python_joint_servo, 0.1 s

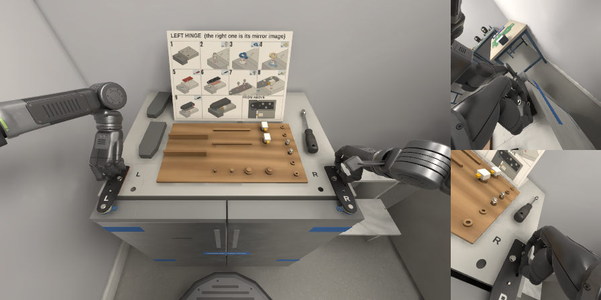R joints 100 84 -106 127 50 -55 58, 435 -343 6, 3 0 -100, 100 -2 3, 4, tips 17 33 106, 18 58 109, 6 45 63, -10 42 56, -22 42 51. L joints 103 45 -112 79 117 -109 -152, 432 330 8, -4 1 -100, 100 -6 -4, 3, tips 17 -34 106, 19 -58 108, 7 -45 63, -10 -42 56, -22 -41 51. Torso joints 223. Base. Head 0 43. Camera 129 -1 466, 65 0 -76, 0 -100 0
right.servo_j([1.743, 1.464, -1.855, 2.220, 0.871, -0.962, 1.012])
right.gripper.move(0.004)
right.move_thumb(0.017, 0.033, 0.106)
right.move_index(0.018, 0.058, 0.109)
right.move_middle(0.006, 0.045, 0.063)
right.move_ring(-0.010, 0.042, 0.056)
right.move_little(-0.022, 0.042, 0.051)
left.servo_j([1.801, 0.793, -1.962, 1.381, 2.034, -1.902, -2.645])
left.gripper.move(0.003)
left.move_thumb(0.017, -0.034, 0.106)
left.move_index(0.019, -0.058, 0.108)
left.move_middle(0.007, -0.045, 0.063)
left.move_ring(-0.010, -0.042, 0.056)
left.move_little(-0.022, -0.041, 0.051)
torso.move(0.223)
base.move(0.000, 0.000, 0.000)
head.move(0.001, 0.751)

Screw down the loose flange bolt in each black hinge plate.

right.servo_j([1.750, 1.510, -1.850, 2.124, 1.188, -0.751, 0.445])
right.gripper.move(0.008)
right.move_thumb(0.017, 0.031, 0.106)
right.move_index(0.018, 0.061, 0.108)
right.move_middle(0.006, 0.044, 0.064)
right.move_ring(-0.011, 0.042, 0.056)
left.servo_j([1.787, 0.840, -1.947, 1.325, 2.166, -1.831, -2.417])
left.gripper.move(0.007)
left.move_thumb(0.017, -0.031, 0.106)
left.move_index(0.018, -0.063, 0.108)
left.move_middle(0.007, -0.044, 0.067)
left.move_ring(-0.010, -0.041, 0.058)
left.move_little(-0.021, -0.039, 0.053)
